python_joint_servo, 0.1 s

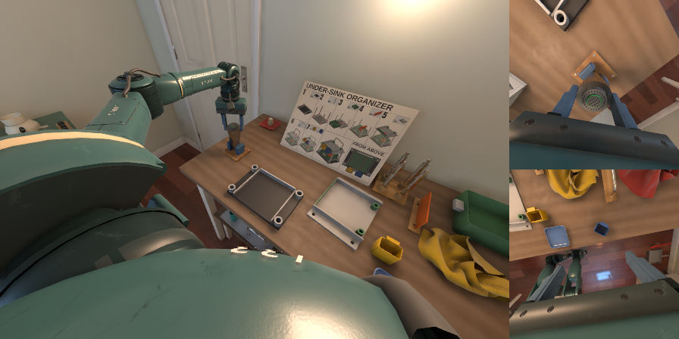R joints 1 108 14 124 113 -92 37, 320 -359 297, 0 0 -100, 0 -100 0, 110. L joints 85 58 -90 59 -90 85 -149, 528 501 140, 0 0 -100, -52 86 0, 58. Torso joints 464. Base. Head 38 47. Camera 92 49 542, 54 42 -73, 62 -79 0
right.servo_j([0.016, 1.884, 0.239, 2.167, 1.971, -1.597, 0.638])
right.gripper.move(0.110)
left.servo_j([1.487, 1.020, -1.574, 1.026, -1.568, 1.483, -2.594])
left.gripper.move(0.058)
torso.move(0.464)
base.move(0.000, 0.000, 0.000)
head.move(0.662, 0.818)

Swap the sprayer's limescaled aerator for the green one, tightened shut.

right.servo_j([0.015, 1.883, 0.238, 2.168, 1.970, -1.596, 0.638])
left.servo_j([1.486, 1.020, -1.573, 1.025, -1.568, 1.483, -2.603])
left.gripper.move(0.085)
